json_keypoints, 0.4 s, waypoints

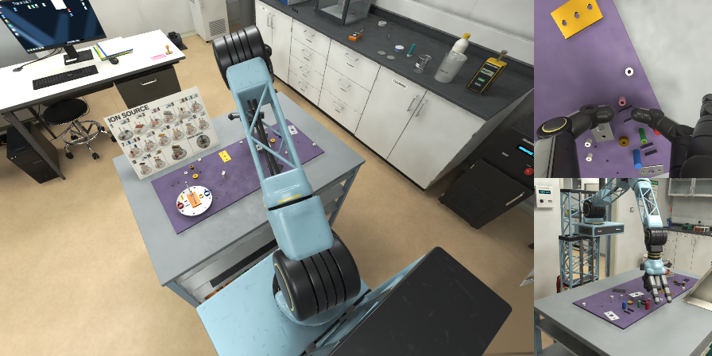R 787 -316 56, 0 0 -100, 85 -53 -1, 23, tips 0 -24 158, 30 124 157, 0 22 160, -30 124 157. Base. Camera 0 159 914, 49 -36 -80, -59 -81 0
{"arm": {"points": [787.7, -316.1, 175.6, 768.8, -304.3, 55.8, 805.5, -327.3, 55.5], "thumb": [0.0, -24.4, 158.1], "index": [30.3, 124.5, 157.1], "middle": [0.0, 22.2, 160.0], "ring": [-30.3, 124.3, 157.0]}, "base": [0.0, 0.0, 0.000]}

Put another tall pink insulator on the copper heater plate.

{"arm": {"points": [785.7, -319.1, 133.2, 768.0, -305.3, 13.3, 802.2, -332.0, 13.1], "thumb": [0.0, -23.8, 157.3], "middle": [0.0, 22.2, 160.7], "ring": [-30.3, 123.9, 157.4]}}
